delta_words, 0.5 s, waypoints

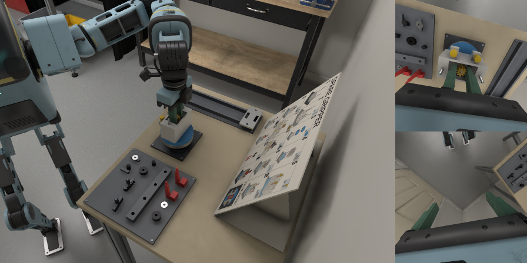R -496 368 273, 0 100 0, 88 0 47, 110. L -47 590 602, 1 100 -1, 49 0 87, 21. Base. Camera 1554, 2 74 68, 100 -3 0

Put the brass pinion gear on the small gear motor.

L down 1 open 15 B500500500
